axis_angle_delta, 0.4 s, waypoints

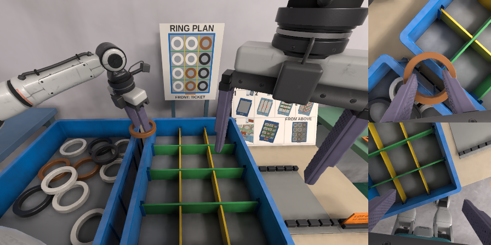R 371 16 1088, 0 0 -100, 0 -100 0, 128. L 500 400 929, 20 -3 -98, -17 -98 0, 48. Base. Camera 148 41 1291, 72 38 -58, 47 -89 0

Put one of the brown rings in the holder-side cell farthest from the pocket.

right position: 0.0 0.0 0.0; rotation: 0.95 0.28 0.10 0.1
left position: 5.8 -8.1 -1.3; rotation: -0.10 0.99 -0.06 0.6; gripper: 5.1
base: 0.0 0.0 0.0
